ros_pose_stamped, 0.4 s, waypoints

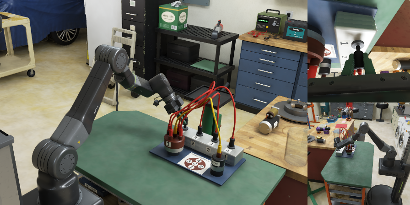R 734 -103 112, 16 -59 -79, 97 26 1, 20. Base. Camera -503 -879 904, 71 56 -43, 63 -78 2
pose: {position: {x: 0.7335, y: -0.1033, z: 0.1124}, orientation: {x: 0.578, y: 0.748, z: -0.196, w: 0.260}}
gripper: {position: 0.0200}
base: {forward: 0.0000, left: 0.0000, turn_left: 0.000}

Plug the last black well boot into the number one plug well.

pose: {position: {x: 0.7334, y: -0.1038, z: 0.0979}, orientation: {x: 0.578, y: 0.749, z: -0.196, w: 0.258}}
gripper: {position: 0.0000}
